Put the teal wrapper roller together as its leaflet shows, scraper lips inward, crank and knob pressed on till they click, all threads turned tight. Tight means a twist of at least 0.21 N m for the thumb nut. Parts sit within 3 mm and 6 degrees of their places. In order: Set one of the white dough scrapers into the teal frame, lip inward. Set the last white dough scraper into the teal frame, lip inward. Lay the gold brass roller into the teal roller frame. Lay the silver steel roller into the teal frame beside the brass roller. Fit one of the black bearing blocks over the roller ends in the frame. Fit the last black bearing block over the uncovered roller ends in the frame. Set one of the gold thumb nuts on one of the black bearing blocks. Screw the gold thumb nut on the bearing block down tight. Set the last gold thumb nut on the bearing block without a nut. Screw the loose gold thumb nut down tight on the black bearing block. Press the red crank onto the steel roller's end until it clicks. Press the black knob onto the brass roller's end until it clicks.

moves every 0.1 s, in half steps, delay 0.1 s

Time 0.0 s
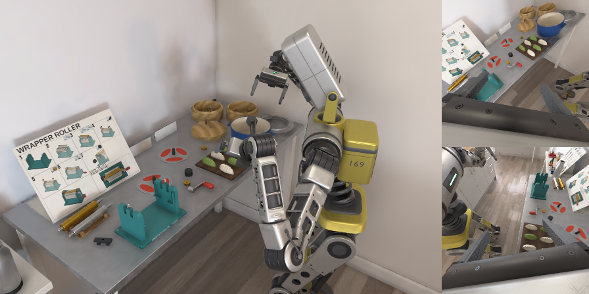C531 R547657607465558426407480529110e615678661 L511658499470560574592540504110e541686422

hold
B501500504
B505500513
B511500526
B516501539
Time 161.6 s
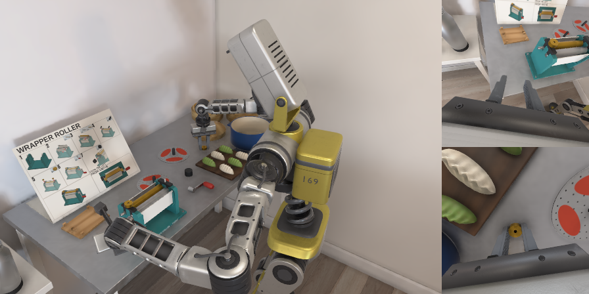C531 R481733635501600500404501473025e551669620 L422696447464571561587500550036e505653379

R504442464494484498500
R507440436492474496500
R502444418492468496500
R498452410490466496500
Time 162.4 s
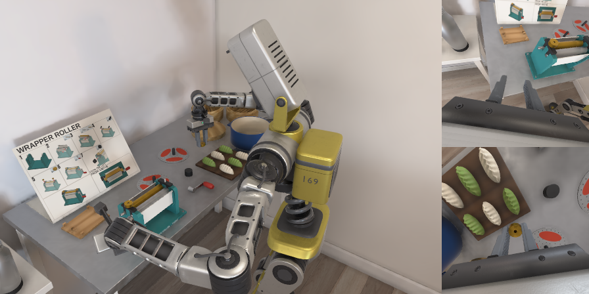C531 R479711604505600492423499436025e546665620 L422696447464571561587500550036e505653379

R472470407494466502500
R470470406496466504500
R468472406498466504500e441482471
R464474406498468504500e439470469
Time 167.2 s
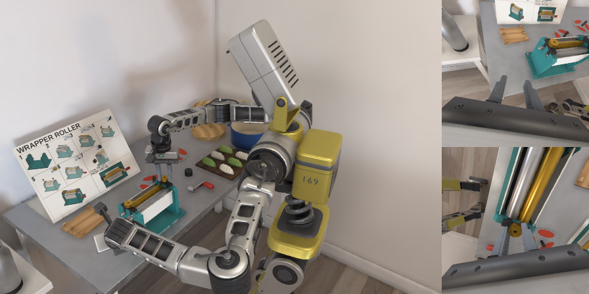C531 R450699525500600501403500524026e501655574 L422696447464571561587500550036e505653379

R502502500500606500500
R502502500500608502500
R502502500502608500500e500496500
R502502500500606500500
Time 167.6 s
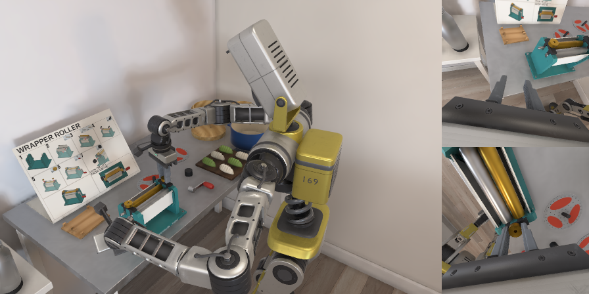C531 R450699525500600501451499587026e501656574 L422696447464571561587500550036e505652379

R502502500500606500500
R502502500500608500500
R502502500500608500500
R502502500500608500500
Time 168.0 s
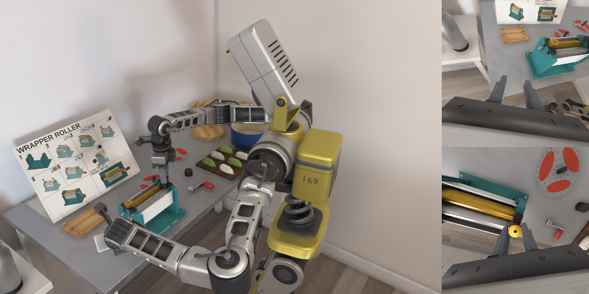C531 R450699525500600501529499596026e501657574 L422697447464571561586500550036e505652379

R502502500500608500500e500490504
R502502500500606500500
R502502500500606500500
R502502500500608500500
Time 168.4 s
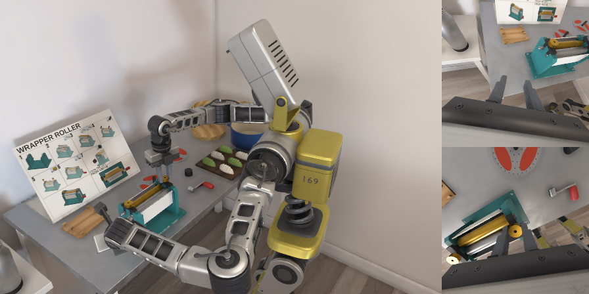C531 R450699525500600501590500544026e501656575 L422697447464571561587500550036e505652379

R502502500500608500500
R502502500500606500500
R502502500500600500510
R502502500500562500500
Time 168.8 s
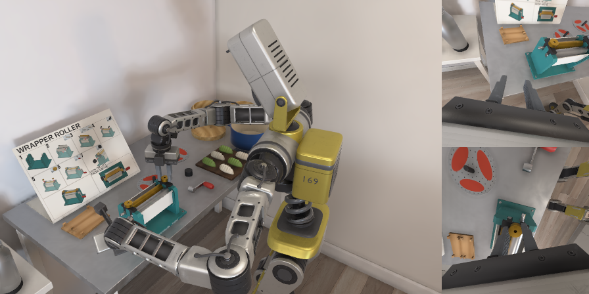C531 R450699525500600500594500467035e501658574 L422697447464571561587500550036e505652379

R500502500500522500500
hold
R500500500500492500500
R500498500500454500500
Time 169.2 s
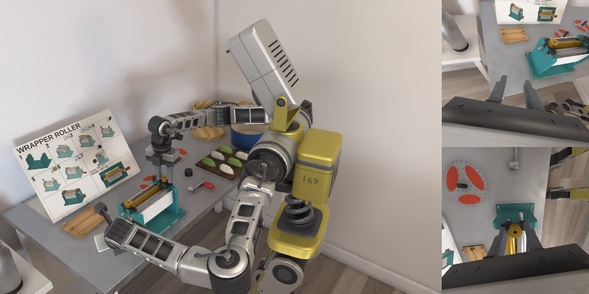C531 R450699525500600500592500460036e501659574 L422696447464571561587500550036e505652379

R500498500500414500500
R500500500500398500500
R500500500500396500500
R500500500500394498500
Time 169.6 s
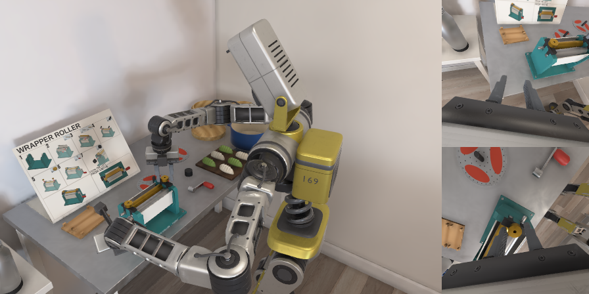C531 R451699525500600501596500529036e501656575 L422696447464571561587500550036e505652379

R498500502500394500500
R500500500500394500500
R500500500500394500500
R500500500500394500500
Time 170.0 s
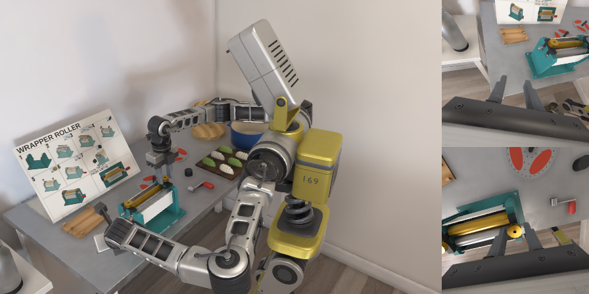C531 R450699525500600501545499589036e501654575 L422696447464571561587500550036e505652379

R500500500500394500500
R500500500500394498500
R500500500500394498500
R500500500498394500500
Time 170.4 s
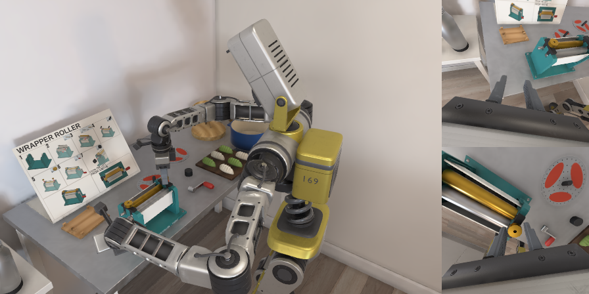C531 R450699525501600502467499594036e501652575 L422696447464571561587500550036e505652379

R500500500498394500500
R500500500500394500500
R500500498500394500500e500500500
R500500500500394500500
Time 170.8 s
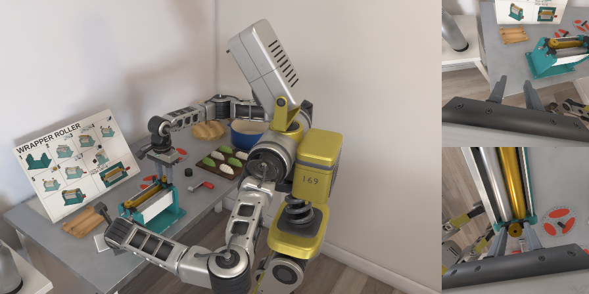C531 R450699525500600501409500541036e501651576 L422697447464571561587500550036e505653379

R500500500500394498500
R500500500500394498500
R500500500500394500500
R498500500500394500500
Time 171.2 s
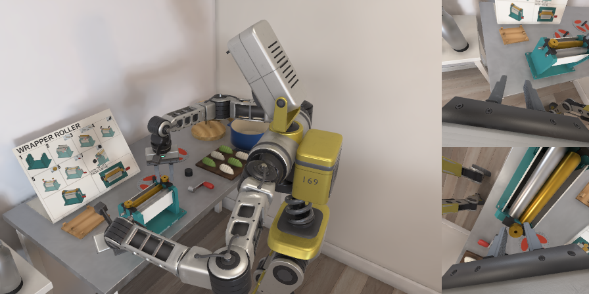C531 R450699525500600501407501463036e501650576 L422696447464571561587500550036e505653379

R500500500500394500500
R500500500500394498500
R500500500500394498500
R500500500498394498500
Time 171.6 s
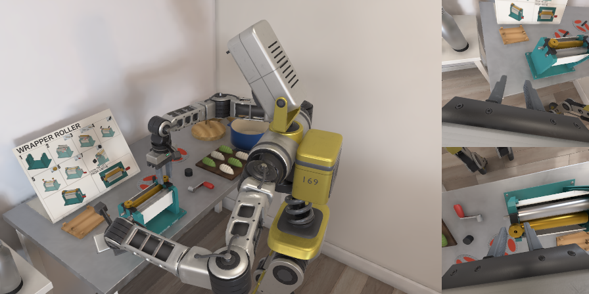C531 R450699525500600501462501407036e501649576 L422696447464571561587500550036e505653379

R500500500498400500500
R500500500500438500500
hold
hold
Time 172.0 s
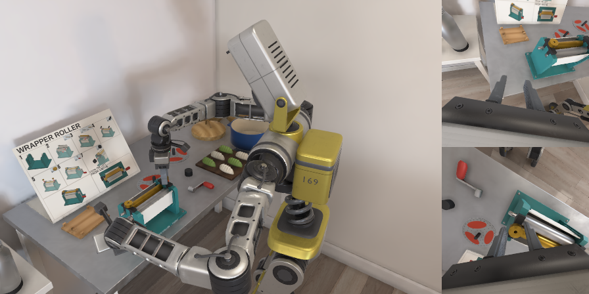C531 R450699525500600501509501400036e501649576 L422696447464571561587500550036e505653379

R500500500500500500500
hold
R500500500500500500488
hold
R500500500500500500494
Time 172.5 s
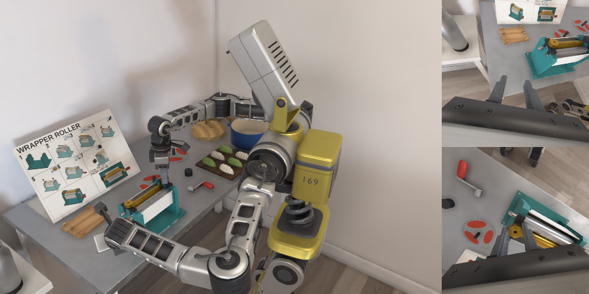C531 R450699525500600501510501400027e501649576 L422696447464571561587500550036e505653379

hold
R500500500500508500500
R500500500500546500500
R500500500500584500500
R500500500500602502500e500508500
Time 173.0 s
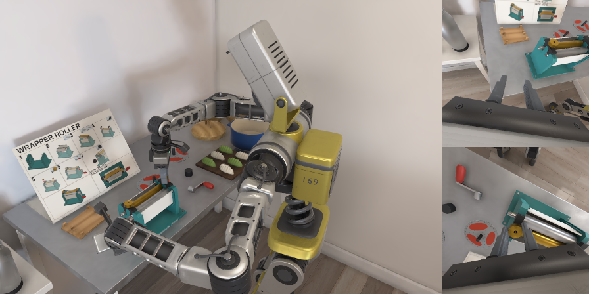C531 R450699525500600501486501401027e501649576 L422696447464571561587500550036e505653379

R500500500502606502500
R500500502500606500500
R500500502500606500500
R500500502500606500500
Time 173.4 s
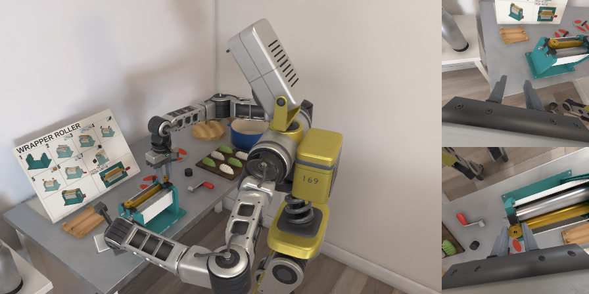C531 R450699525500600501419501441027e501651576 L422697447464571561587500550036e505652379

R500500502502606500500 L500498500
R500500502502606500500
R500500502500606500500
R500500502500606500500
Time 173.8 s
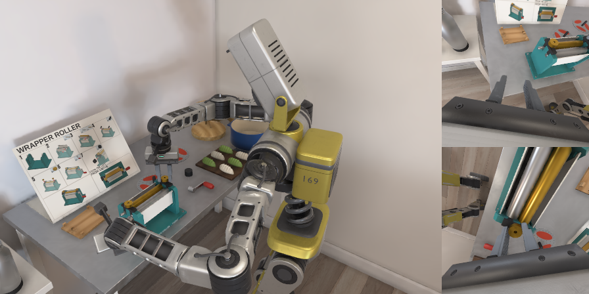C531 R450699525500600501401500517027e501651575 L422696447464571561587500550036e505652379

R502500502502606500500
R502500502502606500500e498510496
R502500502502606500500
R502500502502606500500
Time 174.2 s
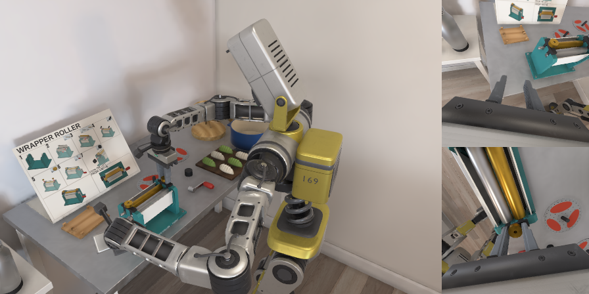C531 R450699525501600501444500583027e501653575 L422696447464571561587500550036e505652379

R502500502502606500500
R502500502502608500500
R502500500502608500500
R502500500502606500500
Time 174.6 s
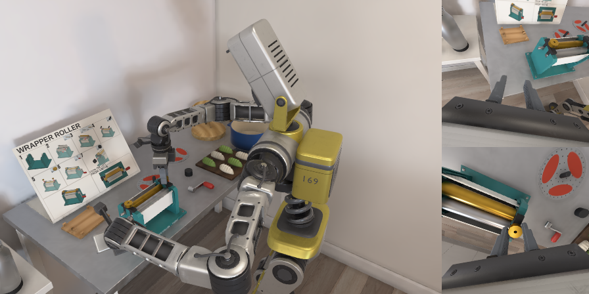C531 R450699525501600500522500598027e501654575 L422696447464571561587500550036e505652379

R502500500502604500500
R502500500502606500500
R502500500502606500500e500512496
R502500500500606500500
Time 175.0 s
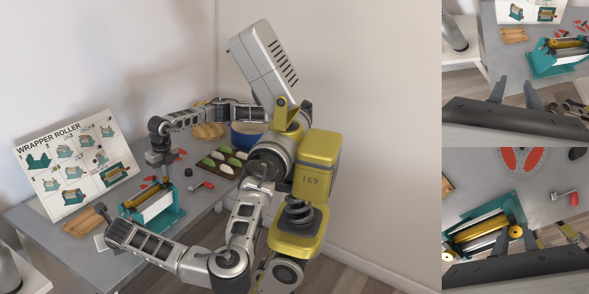C531 R450699525500600501585500552027e501656575 L422696447464571561587500550036e505652379

R502500500500606500500
R500500500500606500500
R500500500500598500510
R500500500500562500508
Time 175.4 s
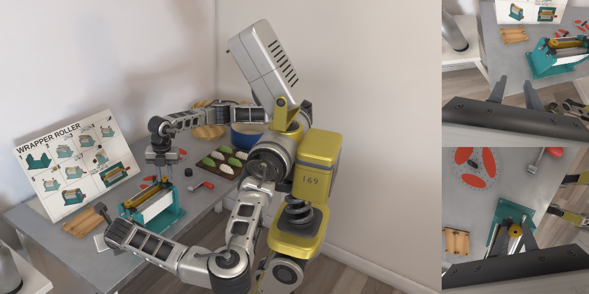C531 R450700525500600501597500476027e501658574 L422696447464571561587500550036e505652379

R500500500500522500500
hold
R500500500500492500500
R500500500500456500500
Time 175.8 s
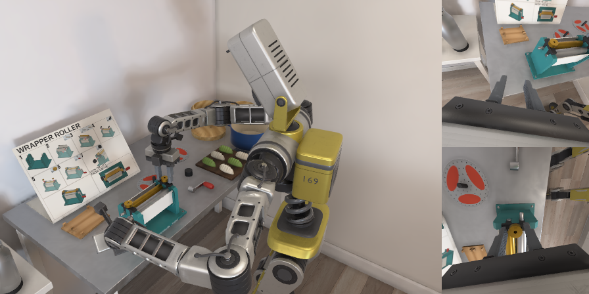C531 R450700525500600501591500459035e501658574 L422696447464571561587500550036e505652379

R500500500500416500500
R500500500500396500500
R500500500500394498500
R500498500500394498500
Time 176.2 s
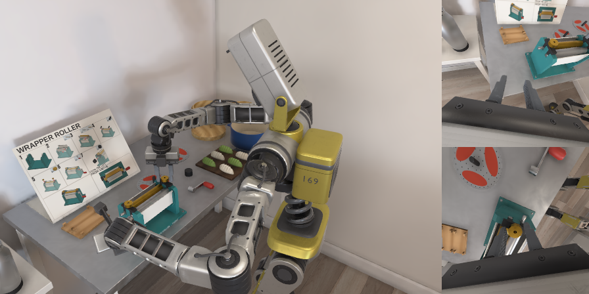C531 R450700525500600501598500521035e501656575 L422696447464571561587500550036e505652379

R500500500500394500500
R500500500498394500500
R500500500498394500500
R500500500500394500500
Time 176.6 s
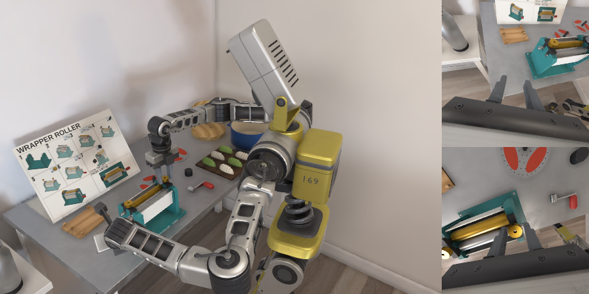C531 R450699525501600501553499585035e501654575 L422696447464571561587500550036e505652379

R500500500500394500500e500500500
R500500500500394500500
R500500500500394500500 L500500500
R500500500500394500500
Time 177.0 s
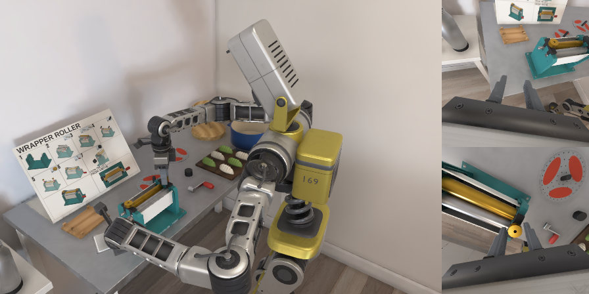C531 R450700525500600501476499597035e501653575 L422696447464571561587500550036e505652379

R500500500500394498500
R500500500500394498500
R500500500500394500500
R500500500500394500500
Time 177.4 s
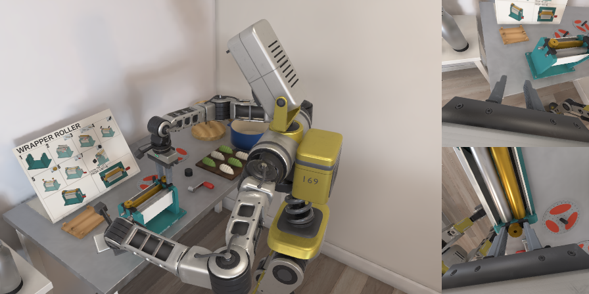C531 R450700525500600502413500550035e501651575 L422696447464571561587500550036e505652379

R500500500500394498500
R500500500498394498500
R500500500498394500500
R500500500500394500500
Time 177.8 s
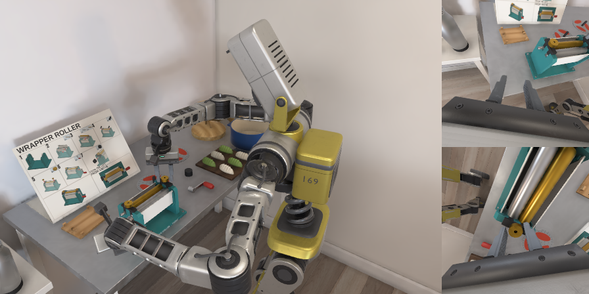C531 R450700525500600501404501472035e501650576 L422696447464571561587500550036e505652379

R500500500500394500500
R498500500500394500500
R500500500500394498500
R500500498500394498500
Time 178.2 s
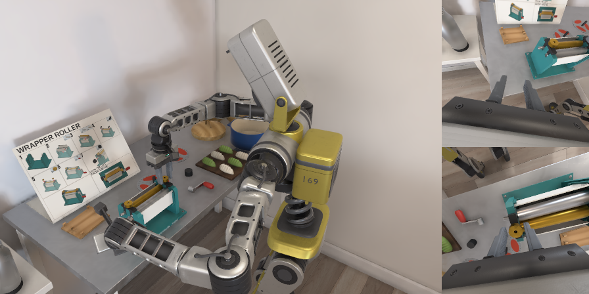C531 R450700525500600501454501411035e501649576 L422696447464571561587500550036e505652379

R500500498500402500500
R500500500500438500500
hold
hold
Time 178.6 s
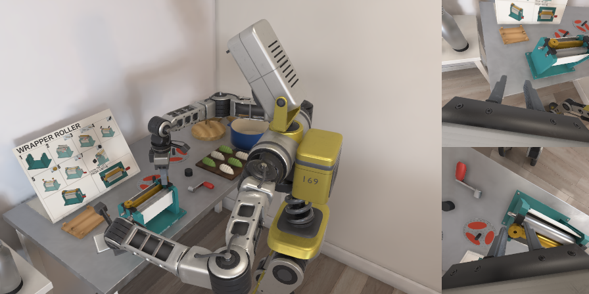C531 R450700525500600501510501400035e501649576 L422696447464571561587500550036e505652379

hold
R500500500500500500488
hold
hold
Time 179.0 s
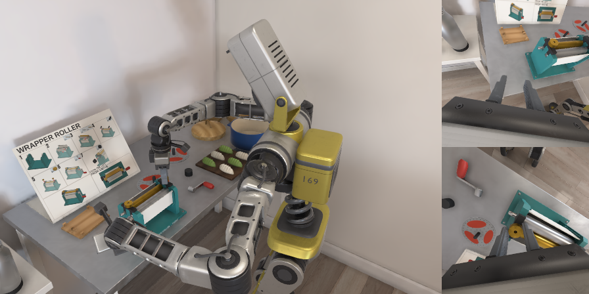C531 R450700525500600501510501400026e501649576 L422696447464571561587500550036e505652379

hold
R500500500500524500500
R500500500500568500497e500512498
R500500500500596500500
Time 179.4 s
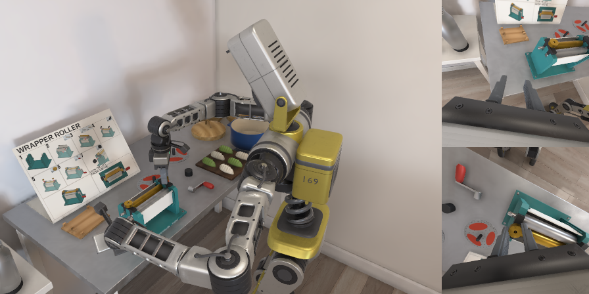C531 R450700525500600501486501401026e501650576 L422696447464571561587500550036e505652379

R500500500500604502500
R500500500500606502500
R500500500500606500500
R500500500500606500500
